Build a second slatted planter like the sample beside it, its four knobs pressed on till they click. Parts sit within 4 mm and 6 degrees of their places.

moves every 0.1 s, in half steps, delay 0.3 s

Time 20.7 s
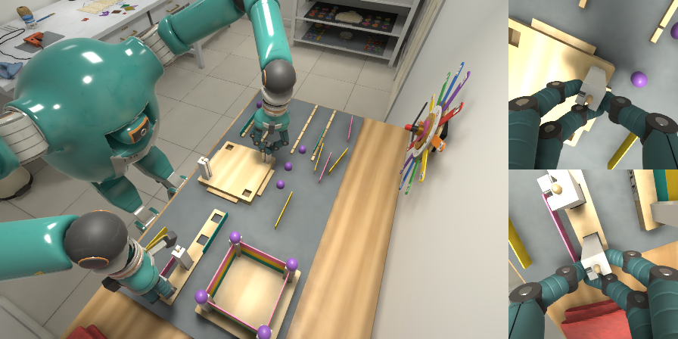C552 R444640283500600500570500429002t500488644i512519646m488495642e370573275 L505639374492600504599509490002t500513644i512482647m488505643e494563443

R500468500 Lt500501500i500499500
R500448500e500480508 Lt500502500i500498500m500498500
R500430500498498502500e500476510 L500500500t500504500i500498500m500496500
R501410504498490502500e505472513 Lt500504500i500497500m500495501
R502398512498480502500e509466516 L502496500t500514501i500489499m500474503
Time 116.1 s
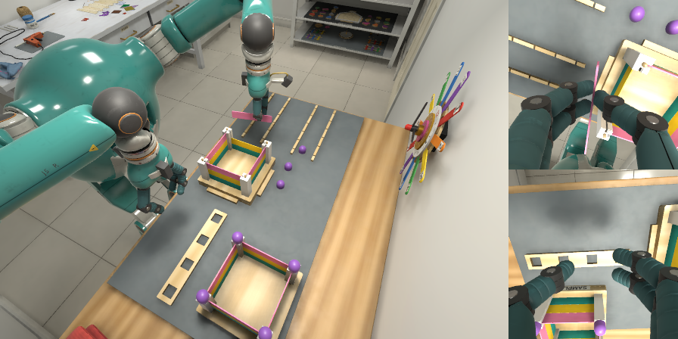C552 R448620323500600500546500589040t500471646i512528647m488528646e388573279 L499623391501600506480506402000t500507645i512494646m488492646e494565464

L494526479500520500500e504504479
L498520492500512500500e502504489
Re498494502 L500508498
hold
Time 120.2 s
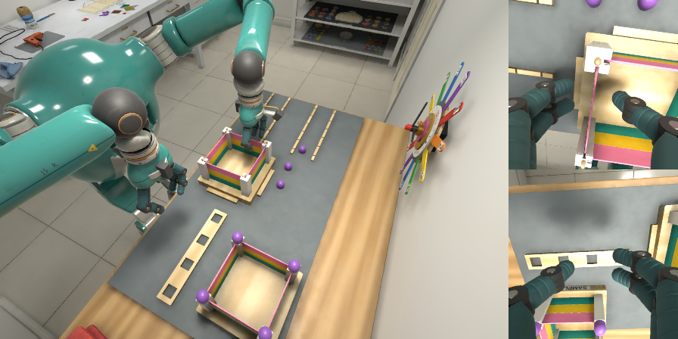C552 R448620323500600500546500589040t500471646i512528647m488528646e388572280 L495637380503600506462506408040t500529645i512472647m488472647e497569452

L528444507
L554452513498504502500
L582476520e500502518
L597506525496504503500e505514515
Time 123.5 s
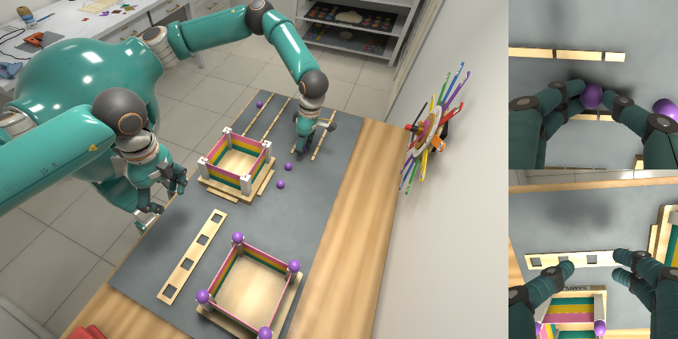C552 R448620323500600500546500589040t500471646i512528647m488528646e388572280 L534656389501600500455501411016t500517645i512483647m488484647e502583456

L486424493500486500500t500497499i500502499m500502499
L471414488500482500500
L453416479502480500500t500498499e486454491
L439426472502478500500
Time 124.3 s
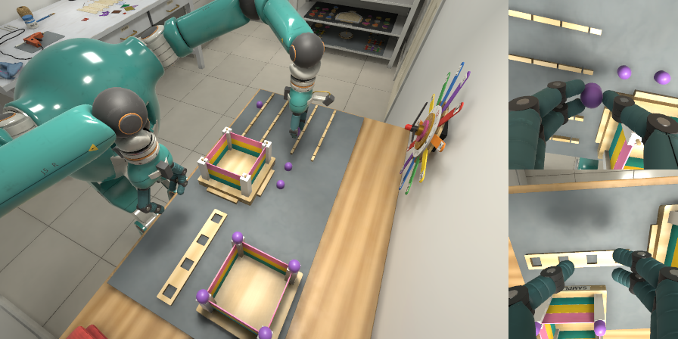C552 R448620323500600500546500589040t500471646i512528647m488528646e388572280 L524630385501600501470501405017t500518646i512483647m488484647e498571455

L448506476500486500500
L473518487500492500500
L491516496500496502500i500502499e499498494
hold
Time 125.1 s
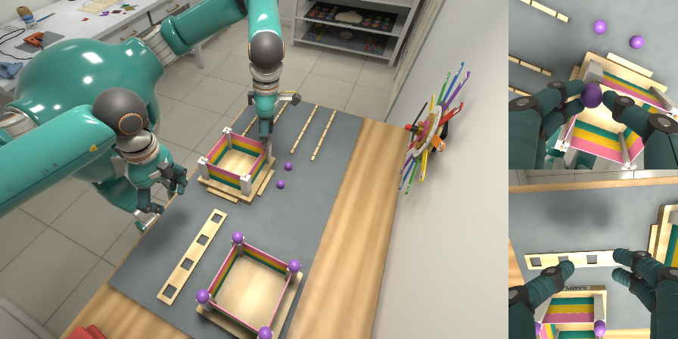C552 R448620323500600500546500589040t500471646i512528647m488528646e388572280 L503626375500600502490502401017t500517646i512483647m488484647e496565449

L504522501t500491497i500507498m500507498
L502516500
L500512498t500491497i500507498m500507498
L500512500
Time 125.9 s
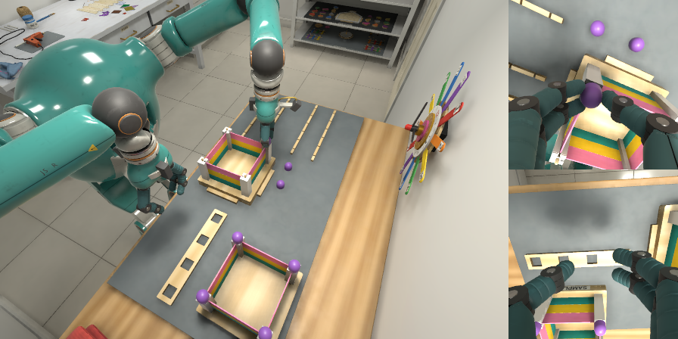C552 R448620323500600500546500589040t500471646i512528647m488528646e388572280 L504631375500600499489499401015t500516645i512484647m488485647e497568451

hold
L500502500t500496499i500504499m500504499
L500500500t500501500i500501500m500501500
Lt500502500i500498500m500498500
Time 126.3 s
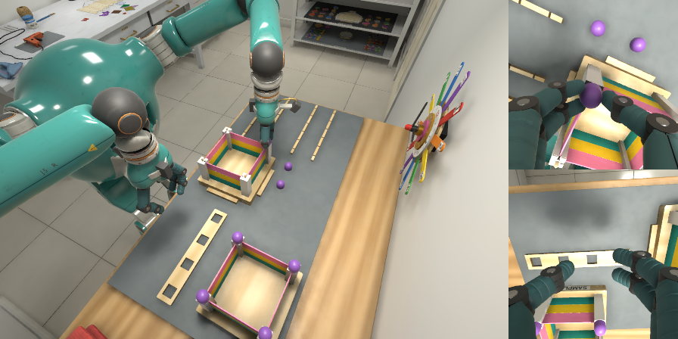C552 R448620323500600500546500589040t500471646i512528647m488528646e388572280 L504632375500600499489499401015t500516645i512484647m488485647e497568451

L500498500t500503500i500497500m500497500
L500486500t500503500i500496500m500496500
L500474498t500505500i500495500m500494500
L501470494i500497500
L499476486t500502500
L498488478m500499500
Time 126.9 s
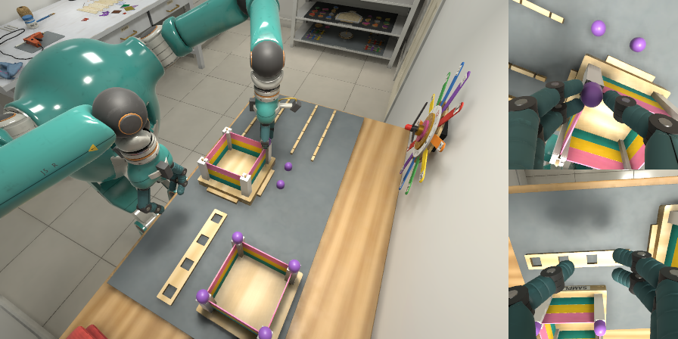C552 R448620323500600500546500589040t500471646i512528647m488528646e388572280 L504631375500600499489499401021t500520646i512481647m488482647e497568451

L497500474
L498512482
L501520494
L500524502
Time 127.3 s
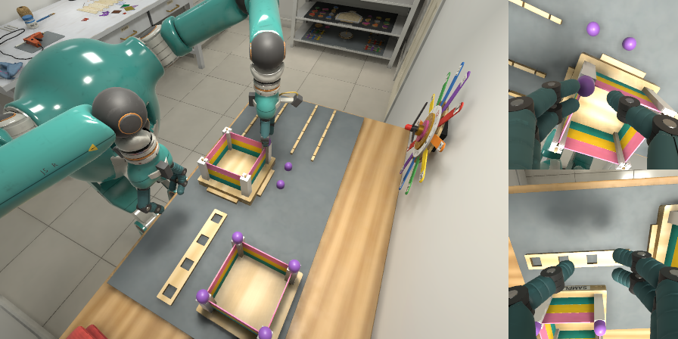C552 R448620323500600500546500589040t500471646i512528647m488528646e388572280 L504626373500600499489499401028t500523646i512478647m488478647e496566448

L500532502m500499500
L502532502
L502526500i500496503
L502510502i500495503m500496502e498496502
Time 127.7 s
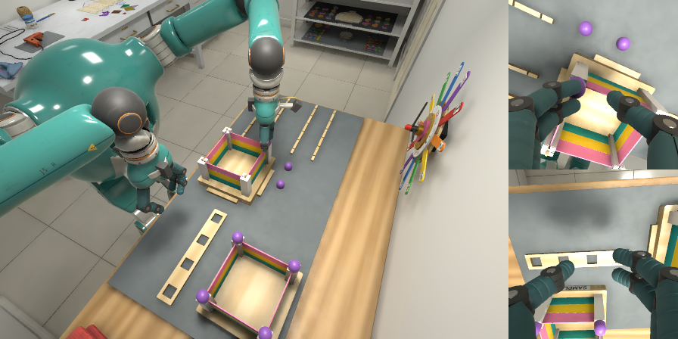C552 R448620323500600500546500589040t500471646i512528647m488528646e388572280 L503627370501600499489499401026t500523646i512480645m488480646e496567446

L501492504i500493504m500495503
L501488514m500495503
L501490524m500498501
L501502524498500500500i500501500m500501500
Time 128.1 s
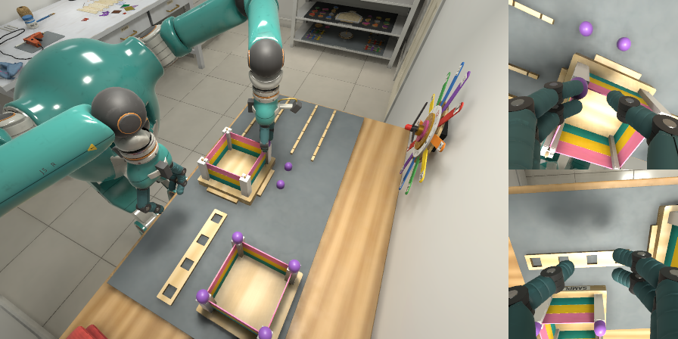C552 R448620323500600500546500589040t500471646i512528647m488528646e388572280 L503628370501600500489500401025t500523646i512481645m488481645e496567445

L502514518i500502499m500502499
L502524510
L500524502
L500516500
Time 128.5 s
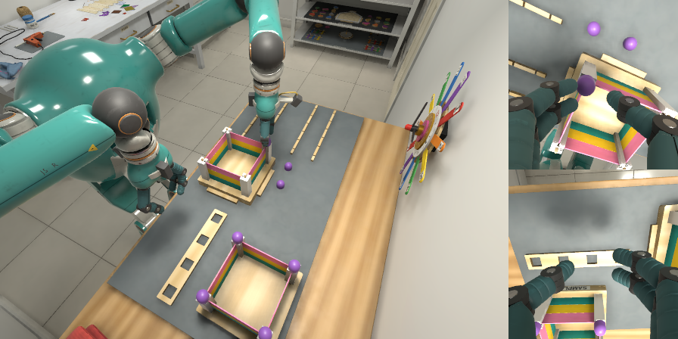C552 R448620323500600500546500589040t500471646i512528647m488528646e388572280 L504626374500600499489499401030t500523646i512476648m488476647e496566450

hold
hold
hold
L500506500t500494500i500506500m500505500
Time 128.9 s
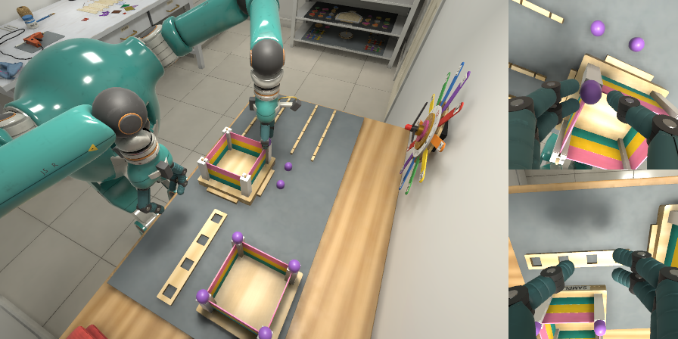C552 R448620323500600500546500589040t500471646i512528647m488528646e388572280 L504631375500600499489499401028t500523646i512477647m488478647e497568451

L500510500
L500508500t500494500i500506500m500505500
Lt500494500i500506500m500505500
Lt500499500i500501500m500505500
Li500501499m500505500
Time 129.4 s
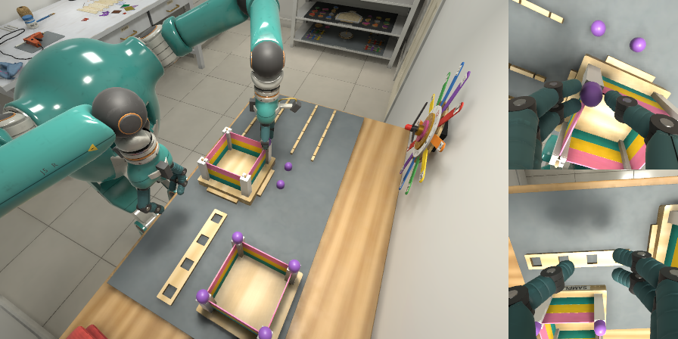C552 R448620323500600500546500589040t500471646i512528647m488528646e388572280 L504632375500600499489499401021t500519646i512481647m488481647e497568451

Lt500495498i500505498m500502499
Lt500490496i500508497m500504498
L500496500
L500492500
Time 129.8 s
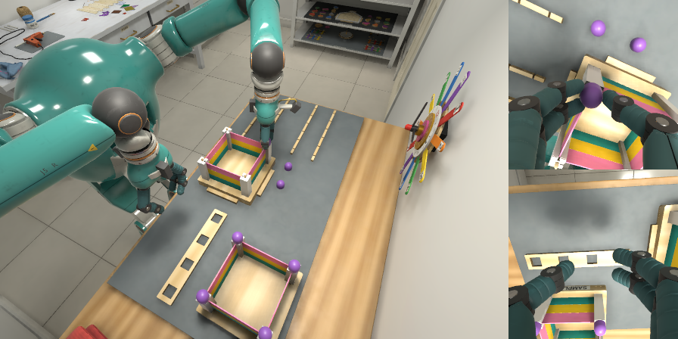C552 R448620323500600500546500589040t500471646i512528647m488528646e388572280 L504632375500600499489499401017t500518646i512482648m488485647e497568451

Lm500505498
hold
hold
L500504500t500496499i500504499m500502499
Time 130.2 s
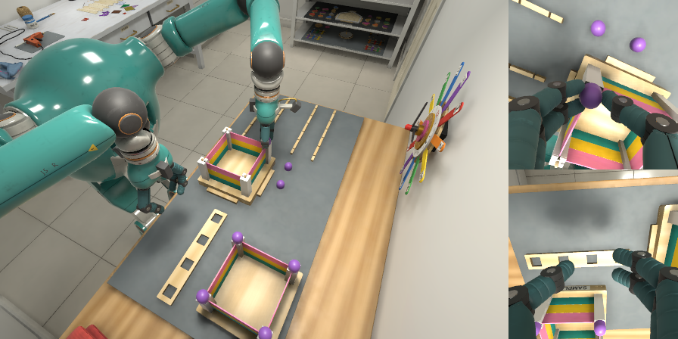C552 R448620323500600500546500589040t500471646i512528647m488528646e388572280 L504631375500600499489499401015t500516645i512483647m488485647e497568451

L500508500t500499500i500500501m500500501
Lt500502500i500498500m500498500
Lt500503500i500497500m500497500
Lt500504499i500496499m500496499
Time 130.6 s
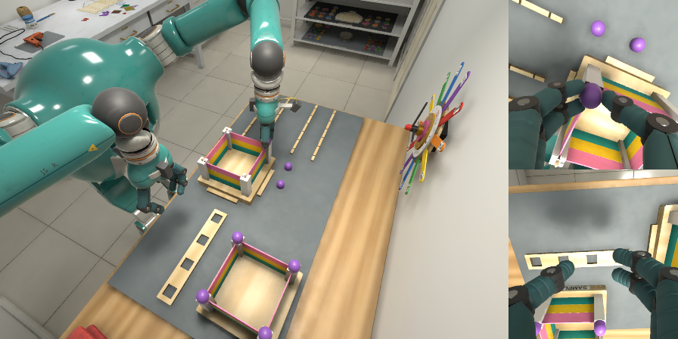C552 R448620323500600500546500589040t500471646i512528647m488528646e388572280 L504632375500600499489499401016t500516646i512483647m488484647e497568451

L500496500t500508500i500493500m500492500
L500482500t500510500i500491500m500490500
L504466499
L522452496500504500500i500496499
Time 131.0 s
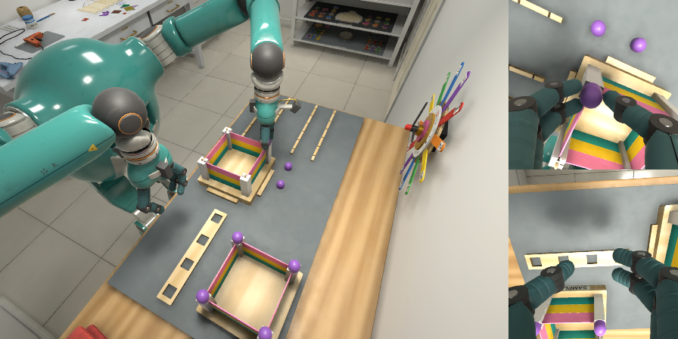C552 R448620323500600500546500589040t500471646i512528647m488528646e388572280 L504632375500600499489499401023t500520645i512479647m488481647e497569451

L545450491500510502500i500499499
L571476486502512502500e499500467
L582516483502512500500
L559560488502510500500
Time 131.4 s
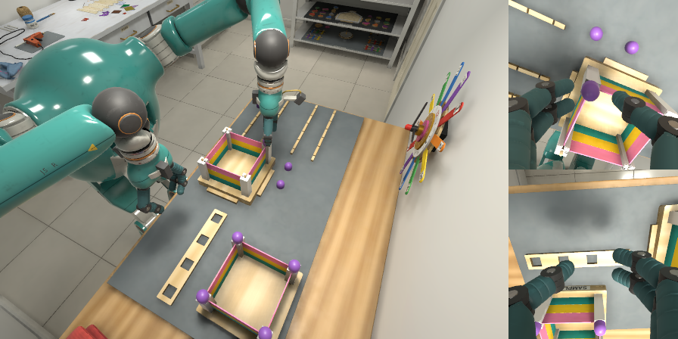C552 R448620323500600500546500589040t500471646i512528647m488528646e388572280 L507624375500600499487499401040t500529646i512472647m488472647e496567451

L525590495
L506598499500502498500
L500592500
L500570500
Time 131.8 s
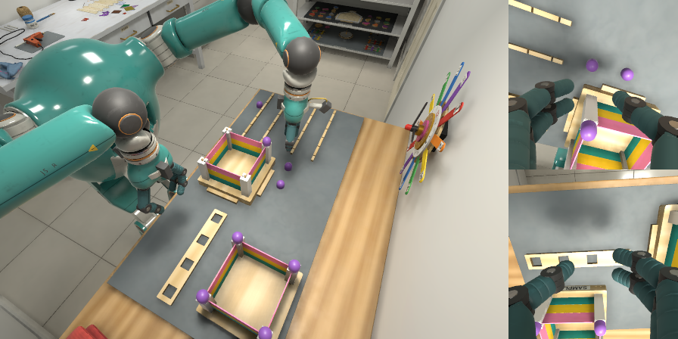C552 R448620322500600500546500589040t500471646i512528647m488528646e388572280 L521630372499600501480500402040t500529646i512472646m488472647e497570444

L500546500e504514499
L500522500e500502500
hold
hold
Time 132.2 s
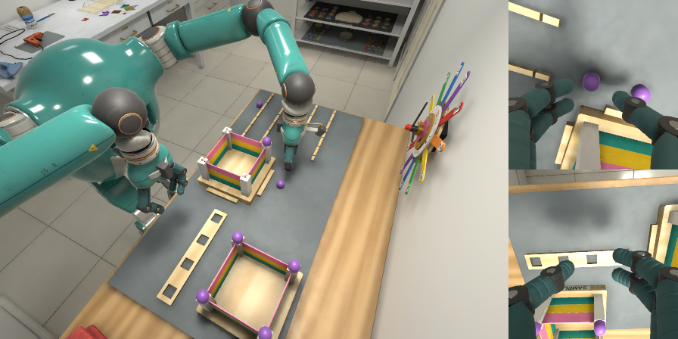C552 R448620323500600500546500589040t500471646i512528647m488528646e388572280 L521648372500600500479500402040t500529646i512472646m488472647e500578443

L500512500t500495500i500504500m500505500
L500524500i500505500
L500528502t500494500m500505500
L500524500t500494500i500505500m500505500
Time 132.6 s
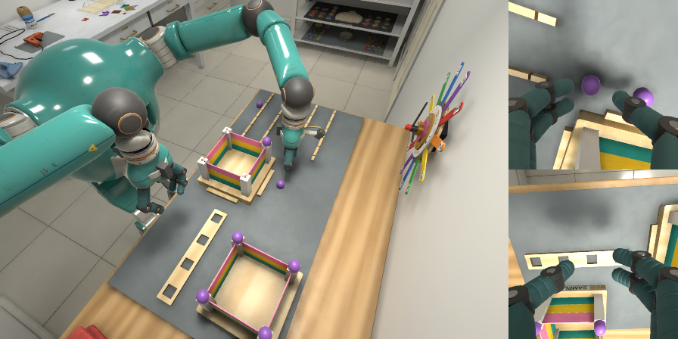C552 R448620323500600500546500589040t500471646i512528647m488528646e388572280 L521650372500600500479500402040t500529646i512472646m488472647e500579443

L498522500t500495500i500505500m500505500
L500516500t500495500m500505500
L500508500t500495500i500505500m500505500
Lt500495500i500505500m500505500
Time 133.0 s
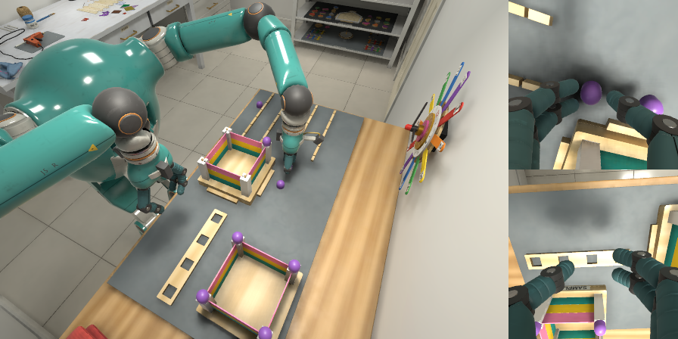C552 R448620323500600500546500589040t500471646i512528647m488528646e388572280 L521655372500600500479500402027t500522646i512478646m488478647e501581443

Lt500494500m500505500
Lt500499500i500502500m500506500
Lt500497498m500502499
Lt500494497i500504498m500504498
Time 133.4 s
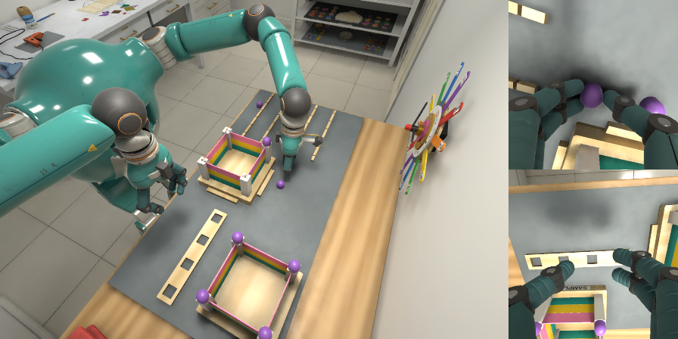C552 R448620323500600500546500589040t500471646i512528647m488528646e388572280 L521656371500600500479500402018t500518646i512483647m488483647e501582443

L500502502t500490496i500506498m500505498
L500490502t500492498i500504499m500503499
L500472502t500494498i500502499
L500450500t500499500i500501500m500501500
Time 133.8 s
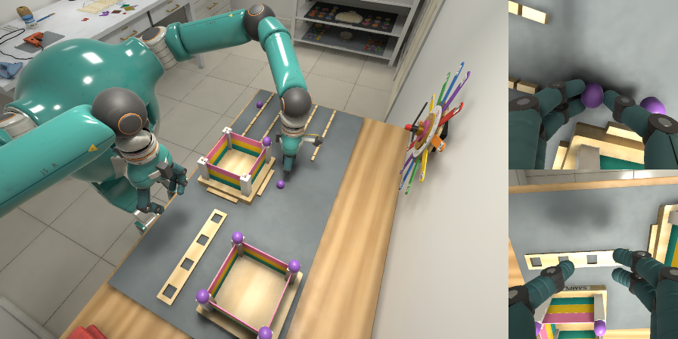C552 R448620323500600500546500589040t500471646i512528647m488528646e388572280 L521657372500600500479500402017t500518646i512484646m488485647e501582443

L500434500
L500418500
L500402500m500501499e485456499
L495398497500504500500
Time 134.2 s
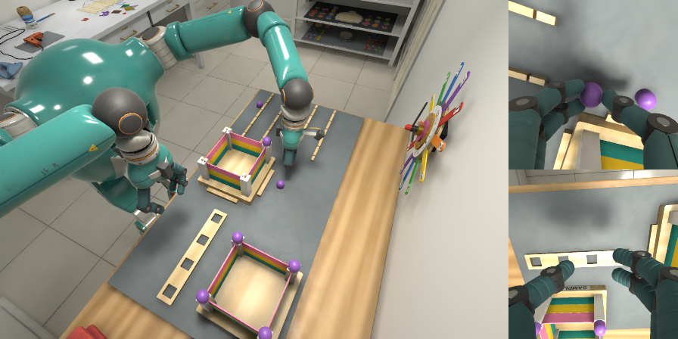C552 R448620323500600500546500589040t500471646i512528647m488528646e388572280 L521649372500600500479500402016t500517646i512483647m488484647e501580444

L490404492500510500500
L468428474502522502500
L444454456502532500500
L431476445502536500500
